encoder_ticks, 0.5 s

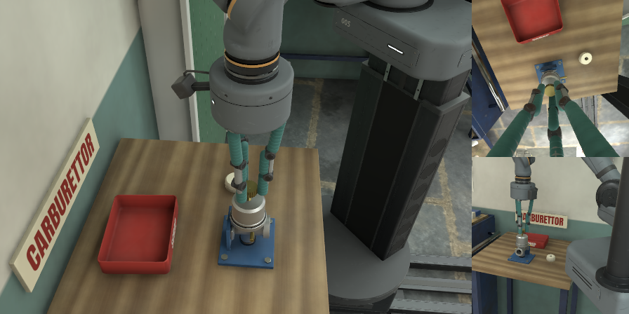R joints 7 -39 35 97 -15 56 -155, 546 192 140, 0 1 -100, -14 -99 -1, 24. Torso joints 851. Base. Camera 808 557 619, -40 -61 -68, -83 55 0
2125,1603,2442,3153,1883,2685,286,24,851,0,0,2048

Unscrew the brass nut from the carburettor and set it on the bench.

2032,1634,2524,3025,1865,2742,333,0,851,0,0,2048
